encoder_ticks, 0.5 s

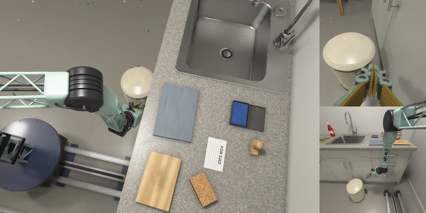R joints -20 94 86 -60 -45 -1, 714 470 466, 12 70 -71, 98 -17 0, 0. Torso joints 241. Camera 947 -30 1894, -8 33 -94, 97 24 1
1820,3120,3030,1370,1533,2041,0,241

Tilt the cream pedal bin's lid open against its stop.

1808,3232,2889,1356,1548,2078,0,241
